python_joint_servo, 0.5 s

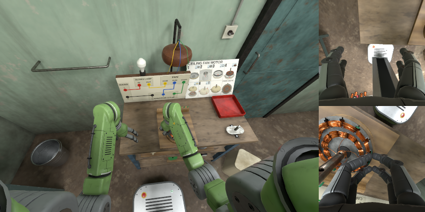R joints -15 -18 46 78 135 128 33, 451 -96 87, 7 3 -100, -44 90 0, 0, tips 19 -6 145, 18 8 147, -18 7 147, -18 -7 147. L joints -7 -47 85 76 118 151 -145, 381 160 187, 0 0 -100, 0 -100 0, 126, tips 18 74 147, 18 -74 147, -18 -74 147, -18 74 147. Torso joints 788. Base. Camera 106 -8 826, 59 -6 -80, -11 -99 0
right.servo_j([-0.261, -0.311, 0.810, 1.370, 2.349, 2.242, 0.577])
right.gripper.move(0.000)
right.move_thumb(0.019, -0.006, 0.145)
right.move_index(0.018, 0.008, 0.147)
right.move_middle(-0.018, 0.007, 0.147)
right.move_ring(-0.018, -0.007, 0.147)
left.servo_j([-0.127, -0.824, 1.488, 1.322, 2.053, 2.629, -2.532])
left.gripper.move(0.126)
left.move_thumb(0.018, 0.074, 0.147)
left.move_index(0.018, -0.074, 0.147)
left.move_middle(-0.018, -0.074, 0.147)
left.move_ring(-0.018, 0.074, 0.147)
torso.move(0.788)
base.move(0.000, 0.000, 0.000)

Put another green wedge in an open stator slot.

right.servo_j([-0.275, -0.105, 0.817, 1.146, 2.341, 2.270, 0.302])
right.gripper.move(0.013)
right.move_thumb(0.018, -0.015, 0.146)
right.move_index(0.018, 0.014, 0.147)
right.move_middle(-0.018, 0.014, 0.146)
right.move_ring(-0.018, -0.015, 0.147)
left.servo_j([-0.127, -0.822, 1.486, 1.320, 2.053, 2.629, -2.531])
